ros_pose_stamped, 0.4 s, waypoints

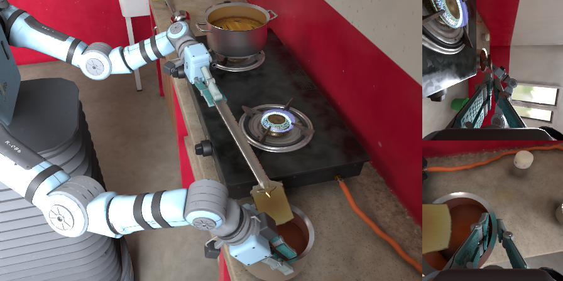R 594 -509 85, 60 -9 -80, -16 -99 -1, 15. L 557 -136 206, 17 -96 -20, 3 -20 98, 3. Camera 380 -860 739, 16 73 -67, 97 -23 -1
right_pose: {position: {x: 0.5937, y: -0.5094, z: 0.0853}, orientation: {x: 0.944, y: -0.076, z: 0.319, w: 0.020}}
right_gripper: {position: 0.0152}
left_pose: {position: {x: 0.5565, y: -0.1358, z: 0.2064}, orientation: {x: 0.773, y: 0.066, z: 0.056, w: 0.629}}
left_gripper: {position: 0.0034}

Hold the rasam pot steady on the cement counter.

right_pose: {position: {x: 0.5935, y: -0.5103, z: 0.0859}, orientation: {x: 0.944, y: -0.076, z: 0.319, w: 0.025}}
right_gripper: {position: 0.0000}
left_pose: {position: {x: 0.5609, y: -0.1661, z: 0.1840}, orientation: {x: 0.804, y: 0.068, z: 0.050, w: 0.589}}
left_gripper: {position: 0.0002}
